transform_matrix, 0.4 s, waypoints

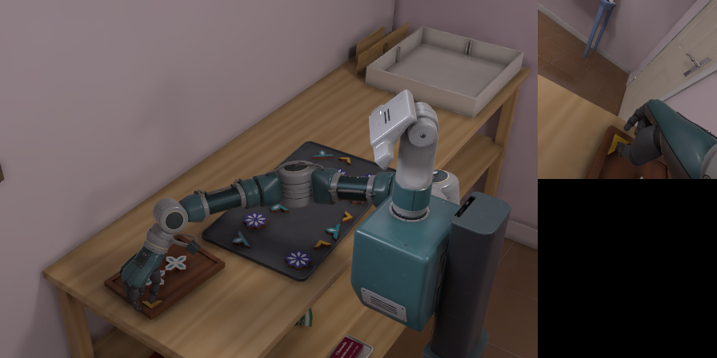R 565 280 874, 1 2 -100, 13 99 2, 12, tips 15 28 124, 15 66 125, 6 43 74, -10 40 66, -21 39 59. Base. Camera -396 1088 2091, 48 -66 -58, -81 -59 0
matrix: -0.991 0.130 0.008 0.565 0.130 0.991 0.022 0.280 -0.005 0.023 -1.000 0.874; gripper: 0.012; thumb: 0.015 0.028 0.124; index: 0.015 0.066 0.125; middle: 0.006 0.043 0.074; ring: -0.010 0.040 0.066; little: -0.021 0.039 0.059
base: 0.000 0.000 0.000

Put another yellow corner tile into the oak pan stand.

matrix: -0.991 0.130 0.010 0.554 0.130 0.991 0.024 0.258 -0.007 0.025 -1.000 0.897; middle: 0.006 0.044 0.074
